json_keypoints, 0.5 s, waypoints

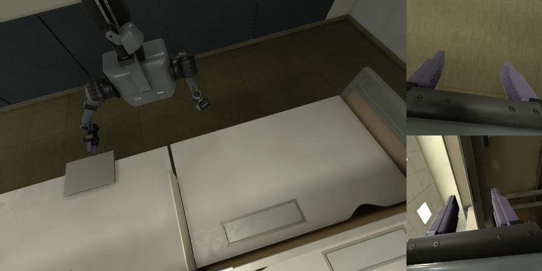R 68 -615 748, 100 -4 0, 0 0 -100, 56. L -43 308 751, -52 0 -85, 0 100 0, 94. Base. Camera 861 180 2000, -46 4 -89, 27 96 -9
{"right": {"points": [-52.0, -610.3, 748.0, 68.0, -614.7, 785.6, 67.8, -615.0, 709.9]}, "left": {"points": [20.1, 308.0, 853.2, -42.6, 365.1, 750.9, -42.6, 251.1, 750.8]}, "base": [0.0, 0.0, 0.000]}

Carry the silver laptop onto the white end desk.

{"right": {"points": [62.3, -621.3, 747.0, 182.2, -622.9, 777.9, 182.3, -623.1, 716.1]}, "left": {"points": [20.2, 308.0, 853.3, -42.4, 365.1, 751.0, -42.4, 251.1, 750.9]}}
